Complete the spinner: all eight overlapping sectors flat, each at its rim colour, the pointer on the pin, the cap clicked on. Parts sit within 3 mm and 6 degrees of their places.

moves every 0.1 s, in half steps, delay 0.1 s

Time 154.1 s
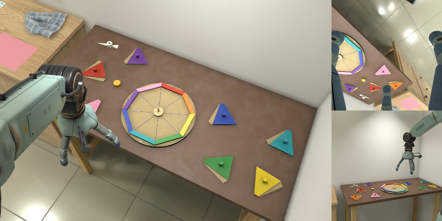C558 R445690348500600500401500514142t500418647i571541647m429541647e435589271

hold
B503501498
B512502492
B524504483
B537507475
B547508468
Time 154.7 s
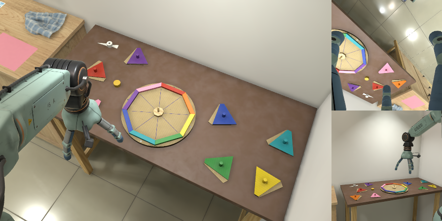C558 R448690354500600500402500518142t500418647i571541647m429541647e435589276

B554509463
B560510459
B562510457
B563510456
B560510458
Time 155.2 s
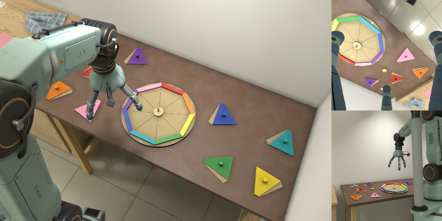C558 R461690383500600500405500532142t500418647i571541647m429541647e437589306

B558509460
B550508466
B542507471
B531506478
B519504486
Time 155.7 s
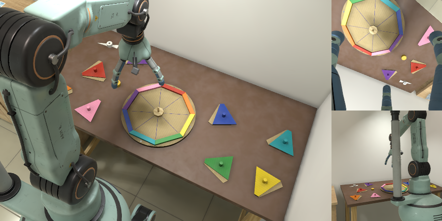C558 R479690408500600500411500545142t500418647i571541647m429541647e444589338

B508501494
hold
hold
hold
hold
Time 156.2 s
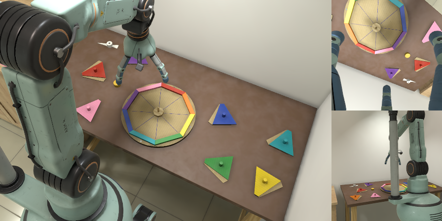C558 R480690408500600500411500546142t500418647i571541647m429541647e445589339

hold
hold
hold
R500506500
R499518498e500518500
R499536498e499536498
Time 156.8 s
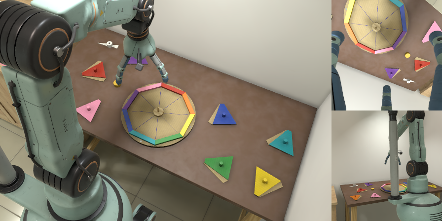C558 R480691409500600500411500546142t500418647i571541647m429541647e445590340

R499546498e500546500
R500548500e501544504
R501544502e501542502
R501540502e500540500
R500534500e499540498
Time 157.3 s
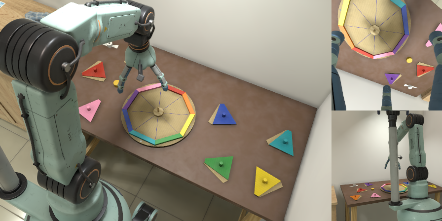C558 R480703409500600500411500546142t500418647i571541647m429541647e445602340

R501522502e498534494
hold
hold
R500500500
hold
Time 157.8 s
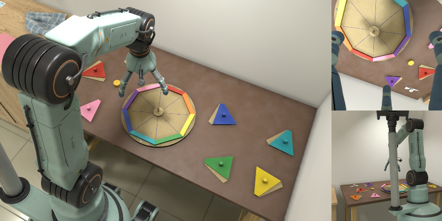C558 R480707409500600500411500546142t500418647i571541647m429541647e445606340

hold
R495506504t500509500i492495500m508495500
R487512511500502500500t500512500i490494500m510494500
R468522529500504500500t500511500i490495500m510495500
R451532547500504500500t500508499i491495499m509495499
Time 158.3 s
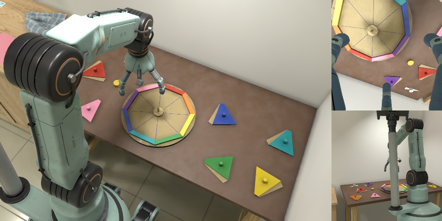C558 R478709411500600500412500547128t500428647i562536647m438536647e446606340

R442538557500504500500t500506500i491495500m509495500
R435542561500506500500t500505500i491494500m509494500
R434542564503508501500t500506500i490494500m510494500
R433542562503508501500t500507500i490494500m510494500
R432542565501506502500t500508500i490495500m510495500
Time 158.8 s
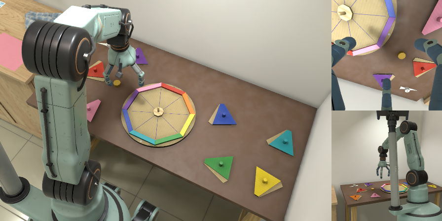C558 R462720427500600500414500552101t500437647i549528647m451528647e448610353

R434542564501506502500t500508500i490494500m510494500
R434542564503506501500t500508500i490494500m510494500
R433542562503506501500t500508500i490494500m510494500
R433542562500506500500t500509500i489494500m511494500
R433542562500508500500t500511500i489494500m511494500
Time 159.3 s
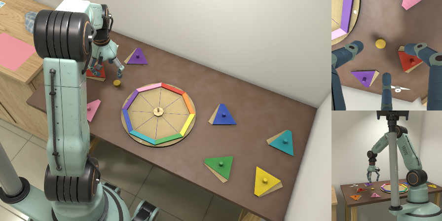C558 R443731444500600499418500557071t500450647i535520647m465520647e445618371

R433542562503508501500t500512500i489494500m511494500
R436540559503506501500t500512500i489494500m511494500
R449534548503504501500t500512500i495497500m505497500
R462526537t500513500i495497500m505497500
R480514520501502502500t500513500
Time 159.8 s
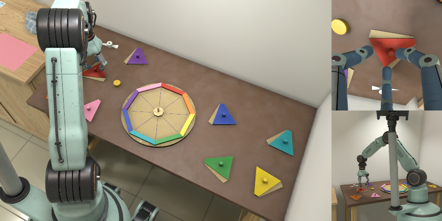C558 R427742460500600500421500561037t500470647i521512647m479512647e438631389

R494506506t500504498i492496497m508496497
Rt500512494i481489490m519489490
Rt500505498i494496497m506496497
Rt500512496i489493494m511493494
Rt500515494i487492491m513492491
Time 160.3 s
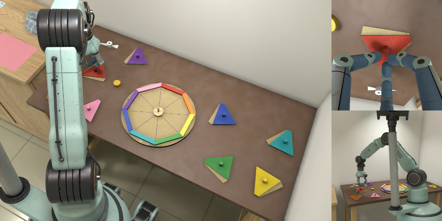C558 R426742461500600500421500562009t500482643i508505642m492505642e437632390

Rt500495503i510506505m490506505
R502506499
R503514497
R503522497t500496502
R502524499
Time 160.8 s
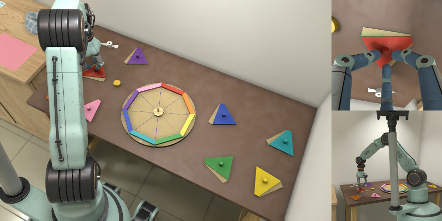C558 R426744461500600500421500562025t500479646i517510646m483510646e437632390

R502524499
R499522498t500505500i496498500m504498500
R499516498
R500510500t500505500
Rt500505500i496497500m504497500
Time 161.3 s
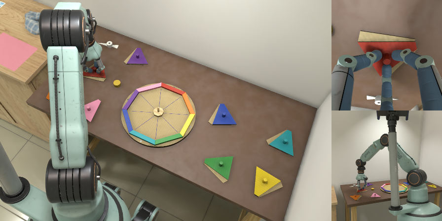C558 R427750461500600500421500562019t500483646i515509647m485509647e437635393

Rt500505500i496497500m504497500
Rt500505500i496497500m504497500
Rt500505500i495497500m505498500
Rt500501500i499499500m501500500
Rt500503498i495497497m505497497
R500502500t500507496i490495494m509495494
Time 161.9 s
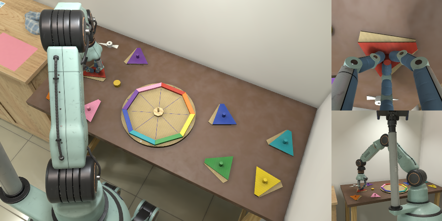C558 R427750461500600500421500562011t500488647i512507648m488507648e437635393

Rt500508496i489494494m510494494
hold
Rm509495495
Ri491495494
R500494500
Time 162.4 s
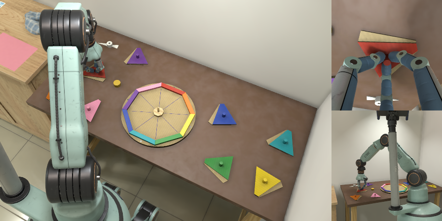C558 R427750461500600500421500562008t500488646i511506647m489506646e437635393

R500484500
R502464499
R509446497499496498500
R531436485500490500500
R553438475498482501500
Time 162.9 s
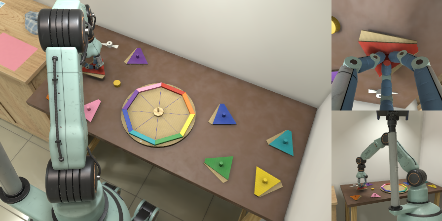C558 R427743460500600500421500561008t500488646i511506646m489506646e438632390

R575456465496476501500
R590478460494472502500
R595492458494470502500
R595498458494468502500
R596500455494468502500
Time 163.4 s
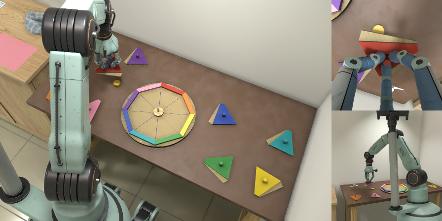C558 R450733449498600497408500539008t500488646i511506646m489506646e448623378

R595500456495468504500
R593500456497468503500
R595500456497468503500
R595500456496468501500
R596500455494468502500
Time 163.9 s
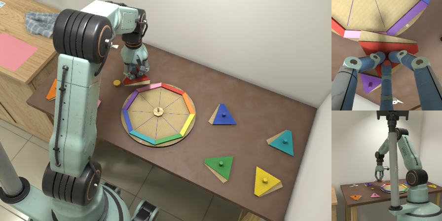C558 R473733438496600493401497513008t500488646i511506646m489506646e455621374

R595500456495470504500
R590504460497472503500
R573514466497476503500t500507496i492494496m510496495
R553524475499482503500
R529534487498490501500
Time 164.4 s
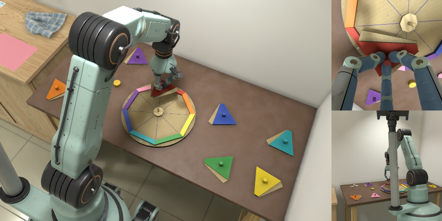C558 R497734426494599489401493487008t500489646i511506646m489506646e464623372

R509540497
R500528500499498498500
R500514500
hold
Ri490495495m509494495
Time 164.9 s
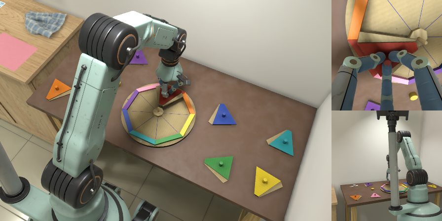C558 R500742425494599488402492481008t500489646i511506647m490506646e467626375

hold
hold
R501504502501504504500
R501508502500506506500t500504498i494496497m506497497
R501510502499504504500
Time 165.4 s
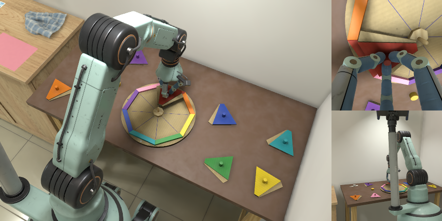C558 R500742425493599488402491483008t500489646i511506646m489506646e468627376

R500510500501502502500
R500510500t500505498
R500510500
R501510502
R501508504
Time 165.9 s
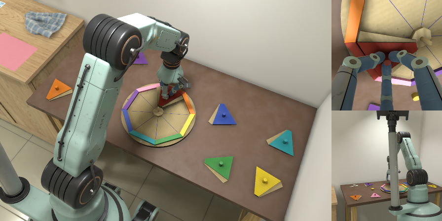C558 R501745425491599488402489485009t500488646i511506647m489506646e469628377

R501506504502500499500
R501504502504500499500
R500504500509500495500
R499504498514500493500
R499504496514500493500
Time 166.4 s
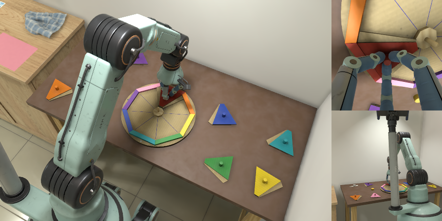C558 R501747426493599492402492484009t500488646i511506647m490506646e469628376

R499504496511500494500
R499502498i492496496m507496496
R499502498502500499500t500506497
hold
R500500500
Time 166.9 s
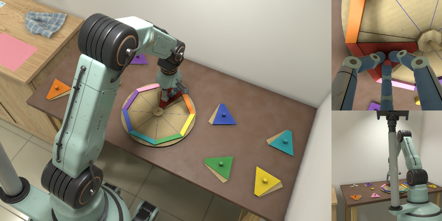C558 R501747425497600500401497484009t500488646i511506647m490506646e467625374

Rt500504498i494497497m505497497
Rt500501499i498499499m502499499
R500502500t500499500i501500500m499501500
Rt500497500i503502500m497502500
Rt500495500i504503500m496502500
Rt500491500i507505500m492504500
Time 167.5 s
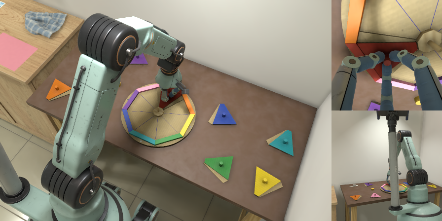C558 R501748425497600500401497484012t500487646i513507647m488507646e467625374

Rt500493500i505503500m494503500
hold
Rm499501500
R500498500
R500494500
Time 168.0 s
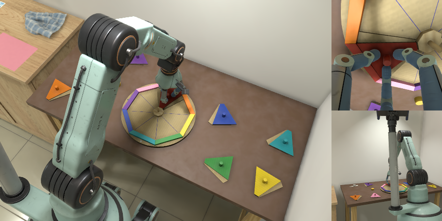C558 R501748425497600500401497484027t500479646i518511647m481510646e468625374

R498484501
R496466501
R490452501
R465456504500502500500
R437466508
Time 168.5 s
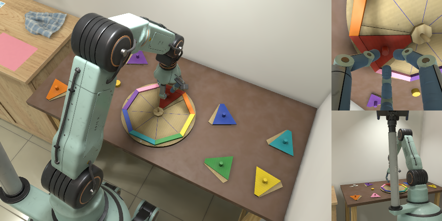C558 R499740425497600500401497484027t500478646i519511647m482511646e465622370

R410480511500502500500
R398494511500504500500
R391500511500504500500
R391500511500504500500
R391500511500504500500
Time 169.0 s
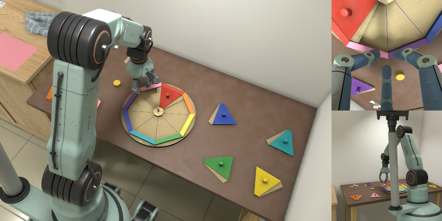C558 R470736429498600500401498488027t500478646i519511647m481511646e453616366

R391500511500504500500
R390500512
R390500512501504502500
R392500513501504502500
R390500512501504502500
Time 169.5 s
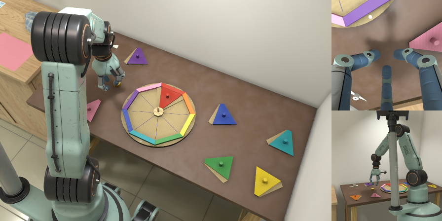C558 R443736432499600500400499491027t500478646i519511647m482511646e446616367

R391500511500504500500
R391500511500504500500
R392500513
R391502511501504502500
R391506511501504502500
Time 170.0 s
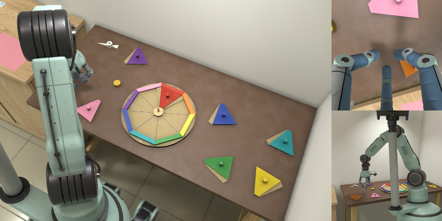C558 R411736436500600500400500495027t500478646i519511647m482511646e434619373

R395512510500504500500
R414522509
R437530508501502502500
R467524503
R490512501
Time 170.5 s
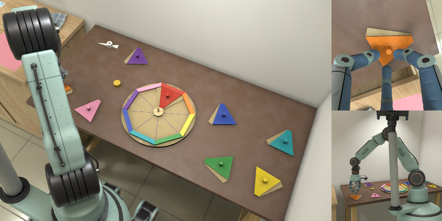C558 R391741438501600500400501497027t500478646i519511647m482511646e425624379

hold
hold
hold
R502506499
R502512499
R502522499
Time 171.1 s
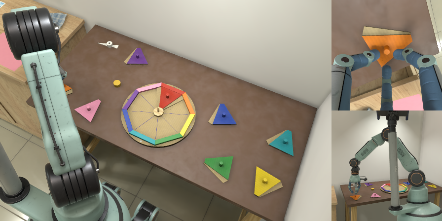C558 R391743438500600500400500497027t500478646i519511647m482511646e424625380

R500526500
R500526500
R500522500t500504500i495497500m504498500
R500516500
R500508500t500504500m504498500
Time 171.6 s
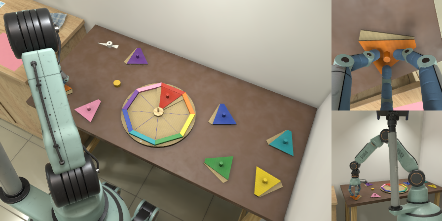C558 R391749438500600500400500497026t500479646i518510647m482510646e423627383

R500504500t500504500i495497500m504498500
Rt500504500i495497500m504498500
Rt500504500i495497500m504498500
Rt500504500i495497499m504497500
Rt500500501i499499499m504497500
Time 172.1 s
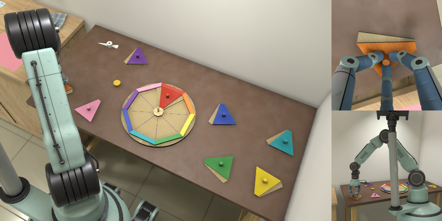C558 R391750438500600500400500497011t500486647i510506647m488507647e423628384

Rt500502499i496498498m503498498
Rt500505497i492495495m507496495
Rm506497496
Ri492496496
hold
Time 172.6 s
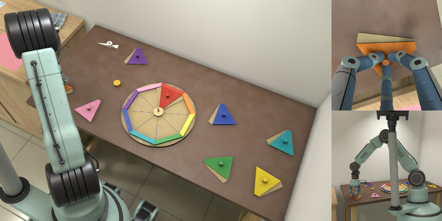C558 R391750438500600500400500497009t500486646i510505646m489506646e423628384

hold
R500494500
R500484500
R504464499
R512446498500502500500
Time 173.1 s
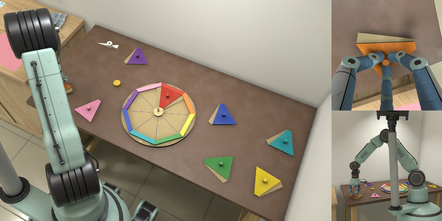C558 R391748438500600500400500497009t500486646i510505647m489506646e423627383

R534438494498506501500
R560438489498510501500
R583456483499514503500
R599476480499516503500
R607490479496518501500i493496497
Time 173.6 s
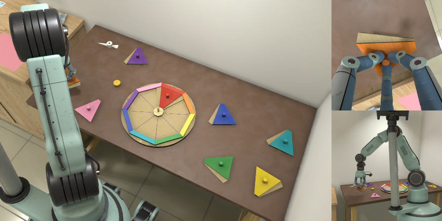C558 R406734435498600500400498506009t500486646i510505647m489506646e432619373

R610498480496518501500t500505497i492495496m507496496
R606500481498518501500t500506497i491495495m508496496
R607500479498518501500t500507496m509495495
R605500479498516501500t500507497
R607500479498518501500i491495495
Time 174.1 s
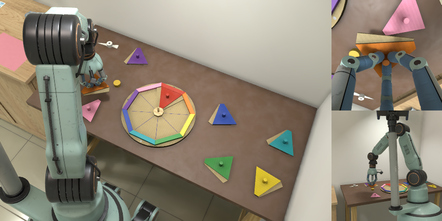C558 R435733429495600499403496522008t500487646i509505647m489506646e443614365

R605502479496518501500
R605500479496518501500
R608500481498518501500
R607500479498518501500
R605500479496516501500
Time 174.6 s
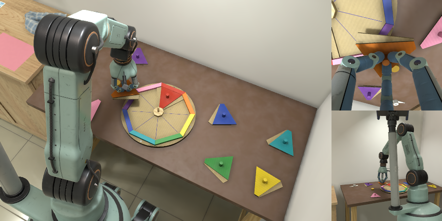C558 R464733423492600498408494539008t500487646i509505647m489506646e451613361

R608500481496516501500
R608502481496518499500
R607502479496518499500
R605502479496518501500
R601504481498516501500
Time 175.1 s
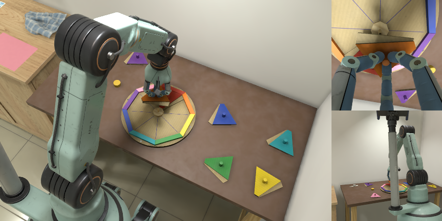C558 R492733417490599496416493553008t500487646i509505647m489506646e460616363

R583516483497514499500
R557530488497510499500
R532542495
R510544499499502498500t500504498i494496496m506497497
R502530499
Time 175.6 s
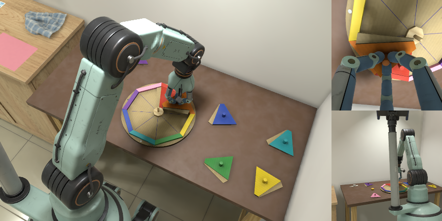C558 R509740413488599495421494561008t500487646i509505647m489506646e470622367

R500514500
hold
hold
hold
R500502500501502502500
R500506500503504503500
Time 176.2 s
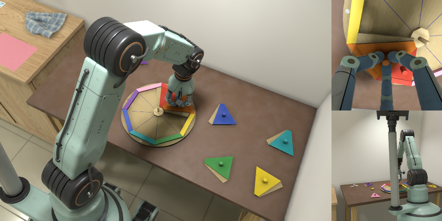C558 R509743413489599495421494561009t500486646i510505646m489506646e471624369

R500508500503502503500
R500510500501500502500
R501510502
R503508503
R503506503501500497500
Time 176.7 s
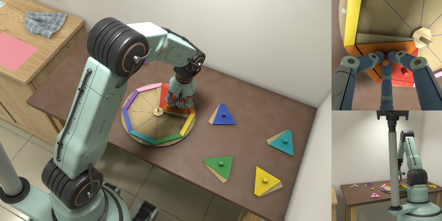C558 R509746414487599497422492562009t500486646i510505646m489506646e473625370

R501504504502500495500
R498504501503500490500
R497506499504500486500
R496506499505500485500
R496504499504500488500
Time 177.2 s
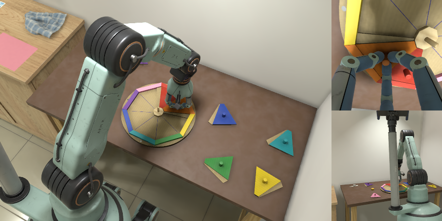C558 R510747414495600499422497562009t500486646i510505646m489506646e471624369

R497502499502500493500
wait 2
Rt500502499i497498499m503498499
R500502500t500499500i499500500m501500500
Rt500498500i502501500m498501500
Rt500496500i504502500m496502500
Rt500493500i509505500m493504500
